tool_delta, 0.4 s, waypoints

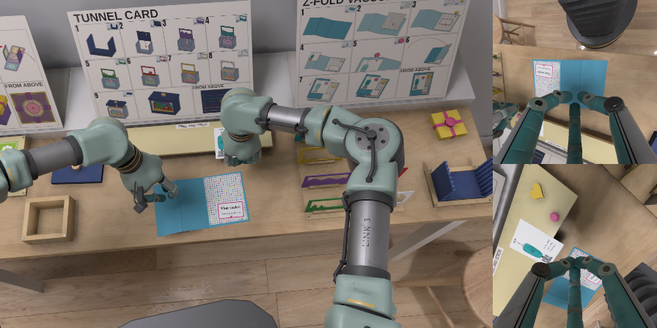R -11 995 437, 0 100 0, 16 0 -99, 0, tips 0 -8 147, 6 4 147, -7 4 146. L -188 960 333, 32 94 -12, -73 17 -66, 10, tips 0 13 147, 11 -6 147, -11 -7 147. Base. Camera 1081, 0 92 39, 100 0 0

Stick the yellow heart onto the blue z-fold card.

R500500500500500501550t500461507i532518507m470518507 L501500500500500500501t500500500i501500500m500500500 B501499500
